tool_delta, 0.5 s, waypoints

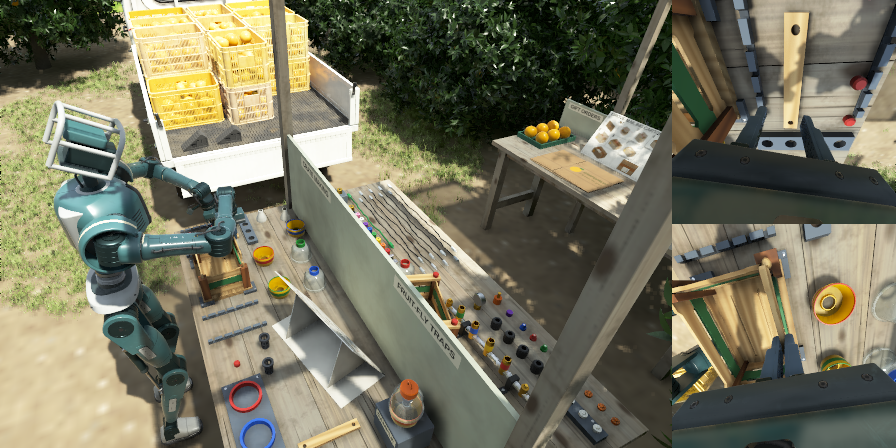R -425 1118 1376, 0 100 0, 91 0 41, 5. L -541 1213 1556, 18 98 2, -14 1 99, 48. Base. Camera 1297, 0 61 79, 100 0 0

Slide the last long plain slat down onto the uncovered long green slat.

R500500499500499499495 L517509521497521474500 B500500500
